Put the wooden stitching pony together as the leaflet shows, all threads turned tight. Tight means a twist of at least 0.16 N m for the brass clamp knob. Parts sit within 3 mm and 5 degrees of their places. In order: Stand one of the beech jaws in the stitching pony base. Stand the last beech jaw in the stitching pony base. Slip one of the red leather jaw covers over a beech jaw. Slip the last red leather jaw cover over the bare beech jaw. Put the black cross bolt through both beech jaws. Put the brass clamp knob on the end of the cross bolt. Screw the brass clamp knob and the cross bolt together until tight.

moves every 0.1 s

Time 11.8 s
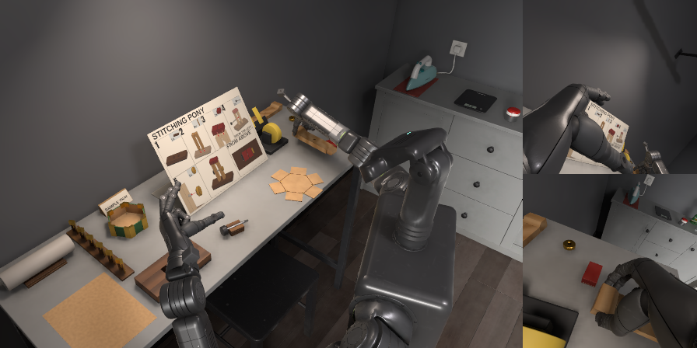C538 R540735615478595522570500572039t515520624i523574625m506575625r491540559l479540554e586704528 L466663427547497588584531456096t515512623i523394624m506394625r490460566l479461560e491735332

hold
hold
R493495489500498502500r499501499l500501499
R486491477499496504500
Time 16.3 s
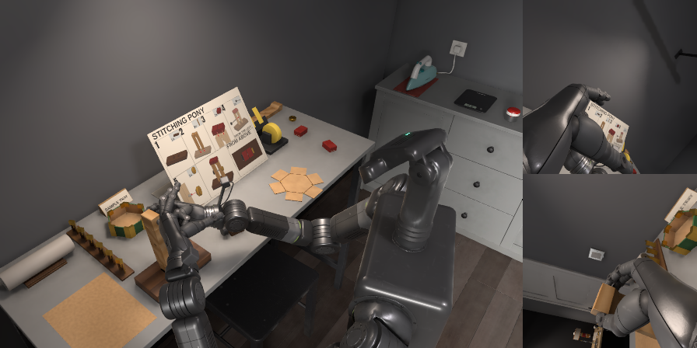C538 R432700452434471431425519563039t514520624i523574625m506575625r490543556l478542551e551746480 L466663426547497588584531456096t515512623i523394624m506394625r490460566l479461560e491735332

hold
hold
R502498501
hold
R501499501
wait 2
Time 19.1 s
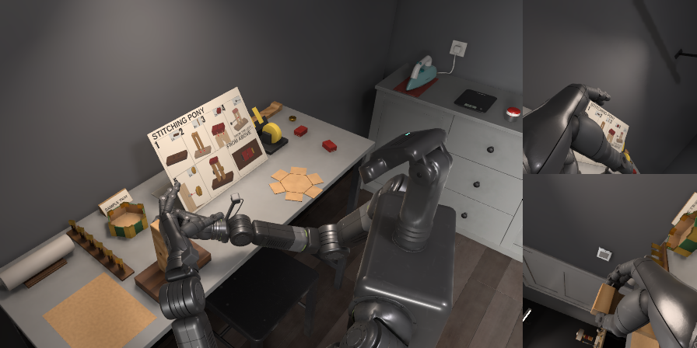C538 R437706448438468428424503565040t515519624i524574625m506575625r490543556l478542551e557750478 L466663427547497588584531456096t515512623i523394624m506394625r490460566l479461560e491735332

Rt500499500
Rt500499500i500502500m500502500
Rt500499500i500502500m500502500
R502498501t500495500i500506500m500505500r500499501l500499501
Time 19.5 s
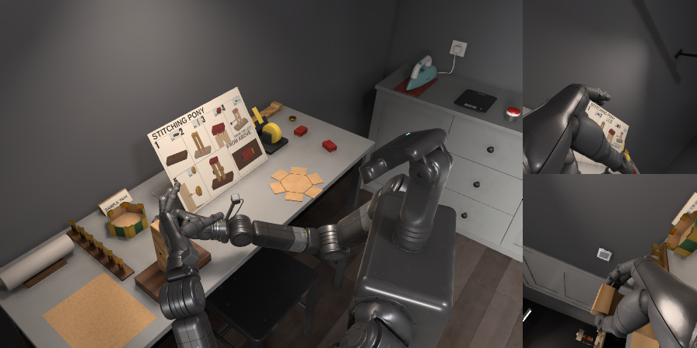C538 R437706448438468429424503565046t515516624i523577625m506578625r490543556l478542551e557750478 L466663426547497588584531456096t515512623i523394624m506394625r490460566l479461560e491735332

R507493506t500490500i500509500m500509500r500499502l501498504
R513487514t500493500i500506500m500506500r500498506l500499503
R520483524502500498500t500497500r500499504l501498505
R524483533505500496500r500499507l500500503
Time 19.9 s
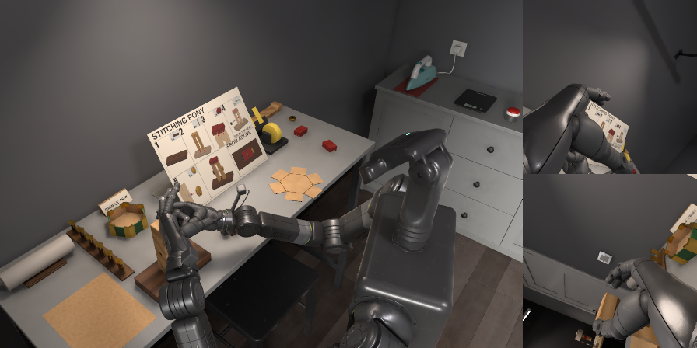C538 R443702455437470428424503565061t515508624i523584625m506585625r490541561l478540556e560749483 L465663426547497588584531456096t515512623i523394624m506394625r490460566l479461560e491735332

R526486541509501494500l500500503e524476555
R527491544512502493500r500499503l500500502e528468559
R527493545513503491500r500500501
R527493543513503491500
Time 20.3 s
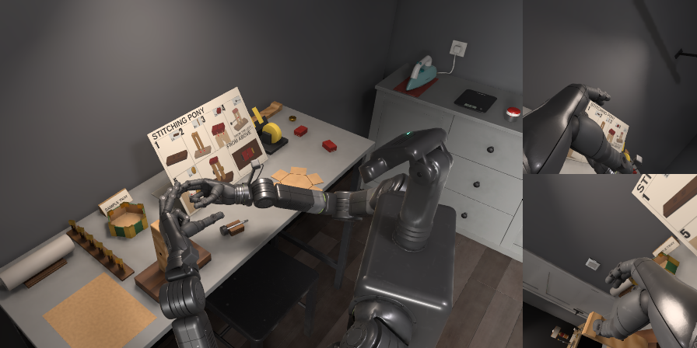C538 R453699473433489427426501568061t515509625i523584625m506585625r490540566l478540558e572738505 L466664427547497588584531456096t515512623i523394624m506394625r490460566l479461560e491735332

R525493539512502492500l501500501
R522494533511502493500
R517495525508502494500
R511496516506501496500l500499501
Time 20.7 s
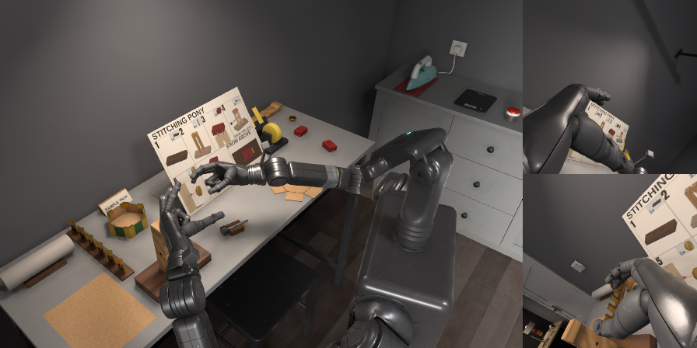C538 R461698486430505429428498570061t515509625i523584625m506585625r490540566l479540559e583723520 L466663427547497588584531456096t515512623i523394624m506394625r490460566l479461560e491735332

R506498508
hold
hold
hold
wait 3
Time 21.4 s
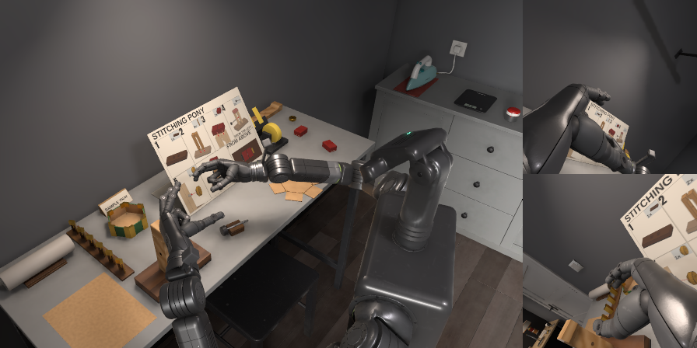C538 R462698487430507429428498570061t515509625i523584625m506585625r490540566l479539560e585719522 L466663427547497588584531456096t515512623i523394624m506394625r490460566l479461560e491735332

R500499497
hold
hold
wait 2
B500497500
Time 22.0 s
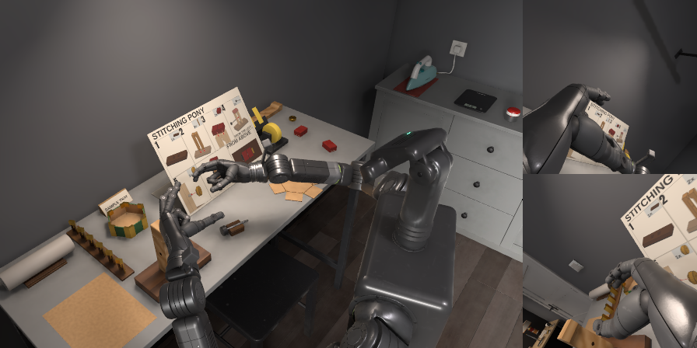C538 R461698487430507429428498570061t515509625i523584625m506585625r490540566l479539560e585720522 L466663427547497588584531456096t515512623i523394624m506394625r490460566l479461560e491735332

B499492500
B498486500
B497481500
B496474500
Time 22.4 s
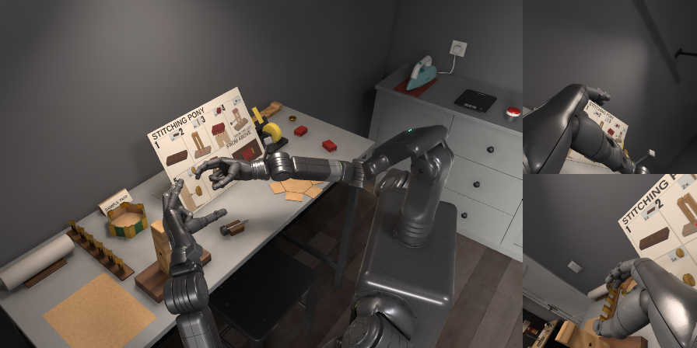C538 R463698491430507429428498570061t515509625i523584625m506585625r490540566l479539560e587720526 L468663430547497588584531456096t515512623i523394624m506394625r490460566l479461560e493735337

B495468500
B494463500
B494459500
B493455500
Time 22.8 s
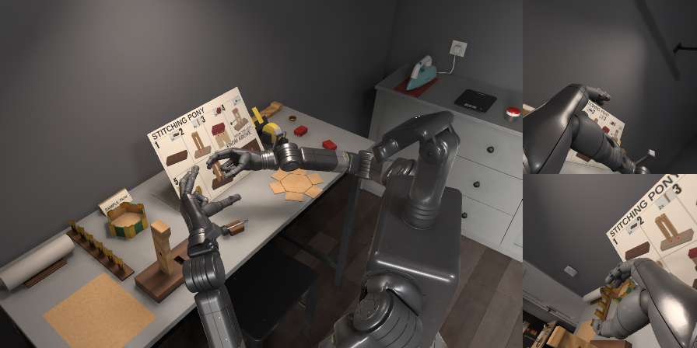C538 R471698504430507429428498570061t515509625i523584625m506585625r490540566l479539560e595720539 L476663444547497588584531456096t515512623i523394624m506394625r490460566l479461560e501735350

B493450500
B492447500
B492442500
B491439500
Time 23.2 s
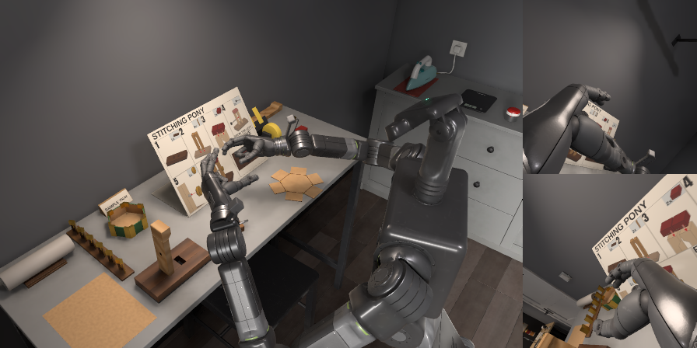C538 R482698523430507429428498570061t515509625i523584625m506585625r490540566l479539560e606720558 L486664463547497588584531456096t515512623i523394624m506394625r490460566l479461560e511735369

B491436501
B490434501
B490434500
B490432500
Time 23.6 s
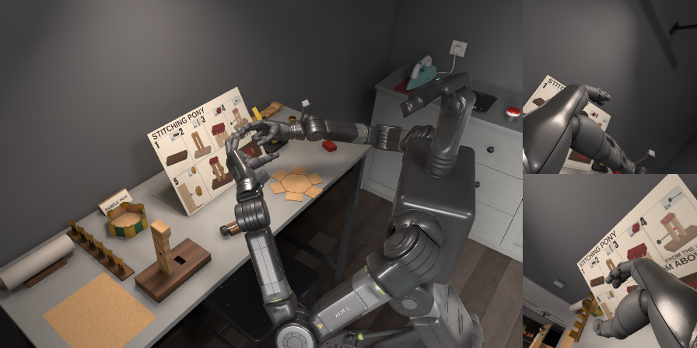C538 R496698547430507428428498570061t515509625i523584625m506585625r490540566l479539560e619720582 L500663487547497588584531456096t515512623i523394624m506394625r490460566l479461560e525735393

B490432500
B490432500
B490432500
B490432500
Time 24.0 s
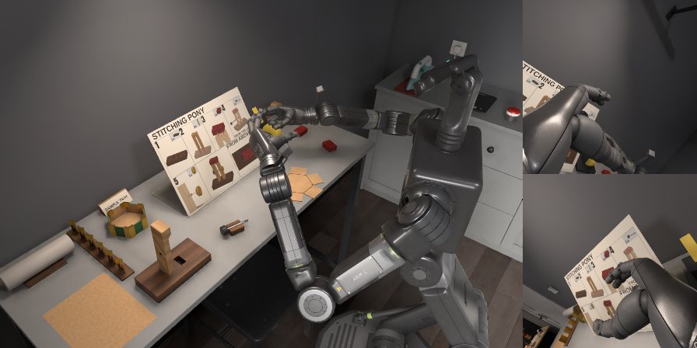C538 R510698572430507428428498570061t515509625i523584625m506585625r490540566l479539560e633720607 L514663512547497588584531456096t515512623i523394624m506394625r490460566l479461560e539735418

B490434500
B490436500
B491439500
B491441500
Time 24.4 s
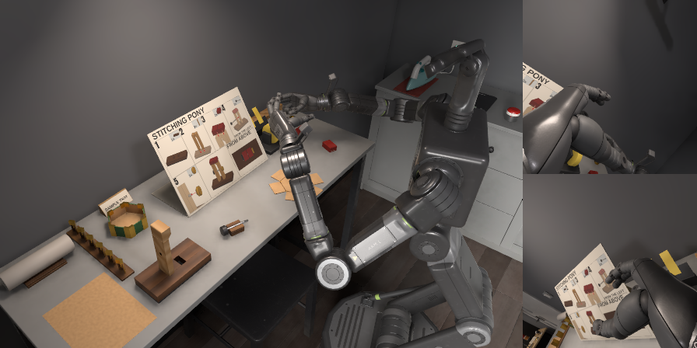C538 R523698596430507428428498570061t515509625i523584625m506585625r490540566l479539560e646720631 L528663536547497588584531456096t515512623i523394624m506394625r490460566l479461560e553735442

B492445500
B492448501
B493453500
B494458500
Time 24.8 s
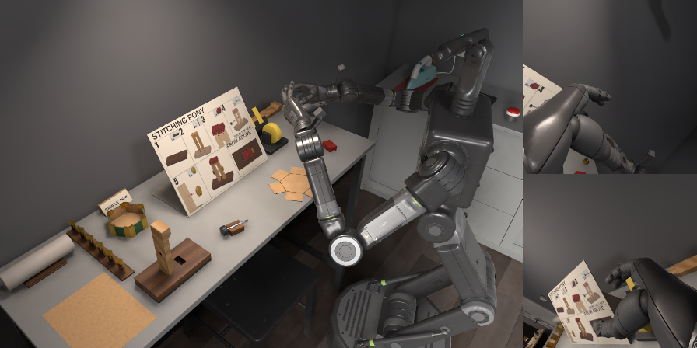C538 R534698616431507428428498569061t515509625i523584625m506585625r490540566l479539560e657720650 L539663556547497588584531456096t515512623i523394624m506394625r490460566l479461560e564735461

B495463500
B495468500
B496472500
B497478500
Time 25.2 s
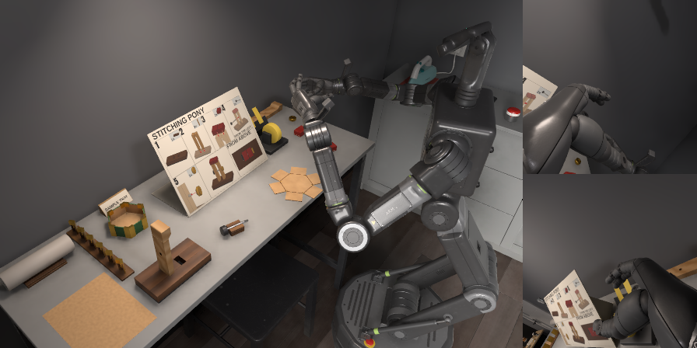C538 R541698628431507428428498569061t515509625i523584625m506585625r490540566l479539560e664720663 L545663568547497588584531456096t515512623i523394624m506394625r490460566l479461560e570735473

B498484500
B498490500
hold
hold
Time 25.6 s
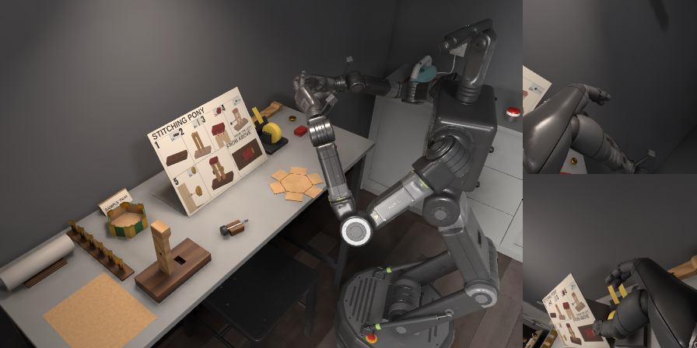C538 R543698632431507428428498569061t515509625i523584625m506585625r490540566l479539560e666720667 L548663572547497588584531456096t515512623i523394624m506394625r490460566l479461560e573735477

hold
hold
hold
hold
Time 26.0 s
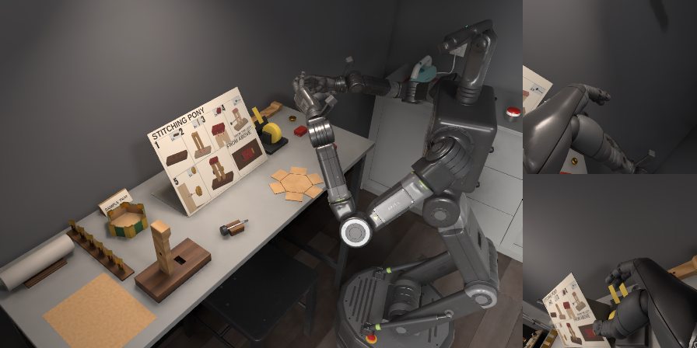C538 R543698631431507428428498569061t515509625i523584625m506585625r490540566l479539560e666720667 L547663571547497588584531456096t515512623i523394624m506394625r490460566l479461560e573735477

hold
hold
hold
R498503505503501498500t500502500i500498500m500498500 L503507503496501502500t500497501i500506501m500503500
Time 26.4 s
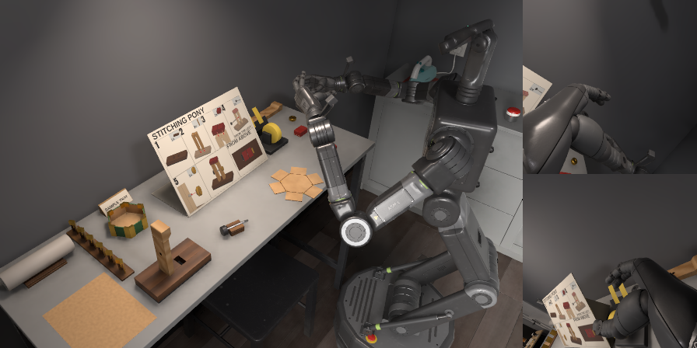C538 R543698632431507428428498569060t515509625i523584625m506585625r490540566l479539560e666720667 L548664572547497588584531456096t515512623i523395624m506394625r490460566l479461560e573735477

R495508513506503495500t501504500 L506516509492502505500t500492501i500511501m500508500
R491513522510505492500t501511499i500495500m500495499r500500498l500501498 L509525515488503507500t500488501i500514501m500512500
R488517527513506490500t500502500i500499500m500499500r500500501l501500500 L511531518485504509500t500488500i501511500m500512500
R486519531515505488500t500498500r500500501 L512535520483504510500t500490500i501504500m500511500
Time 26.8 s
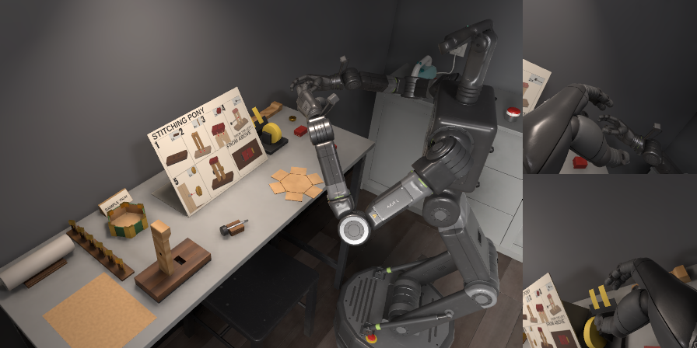C538 R539705641428525435432495574051t515515624i523581625m506581625r490540566l479539559e665715669 L551675578550518585579531447074t515498624i524411626m506408625r490460566l479461560e571733477

R485521534515505488500l500500501 L512536520482504510500t500495500i500503500m500505500
R485522536515504488500 L511536519483505510500t500496500m500501500
R484523537515503489500 L511536519483505510500t500491500i499505500m500502500r500500498l500500499
R484523539516503489500 L512536519483505510500t500498500i500499500m500501500r500500499l500501500
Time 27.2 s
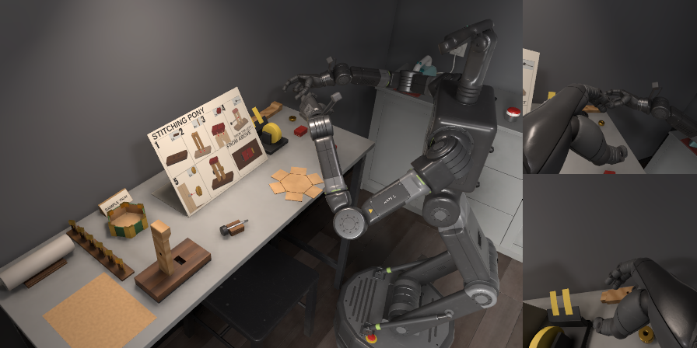C538 R532715657431549447435490575055t515512624i523582625m506582625r490540566l479539560e660709671 L556692586551544574571527435062t515490624i523414626m506412625r490460565l479461559e569730478

R484525541516502489500 L513536519483505511500t500502500i500499500l500500501
R484526541516502489500 L512536519483505511500r500500501l500500501
R485526541516501489500 L512537519483505511500
R486525539516501490500 L512536519483505510500
